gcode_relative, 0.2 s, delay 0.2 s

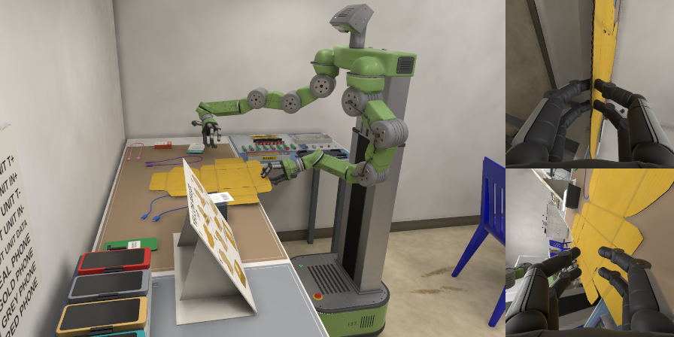R 592 -265 916, -8 90 -42, 32 -38 -87, 26, tips 18 -21 147, 18 21 147, -18 21 147, -18 -22 147. L 389 -29 815, 93 -11 -34, 34 -4 94, 0, tips 19 12 145, 18 -1 144, -18 -1 144, -18 12 145. Base. Camera 780 1527 1464, -20 -91 -35, -98 20 3

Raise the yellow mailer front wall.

T1 G91 G1 X0.0 Y0.0 Z0.0 A0.0 B0.0 C0.0 S25.3
T2 G91 G1 X-2.1 Y1.7 Z-15.3 A0.0 B-7.5 C0.3 S0.0
